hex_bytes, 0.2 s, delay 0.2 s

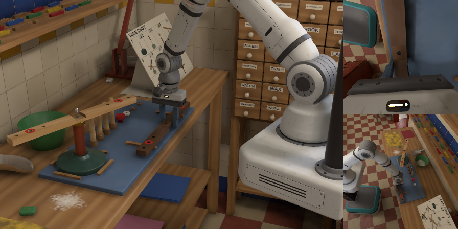R -14 706 1489, 0 100 0, -93 0 36, 35. Base. Camera 1539, 0 41 91, 100 1 0

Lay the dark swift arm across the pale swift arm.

7FF8027BE8037FF7F2FEE800800800
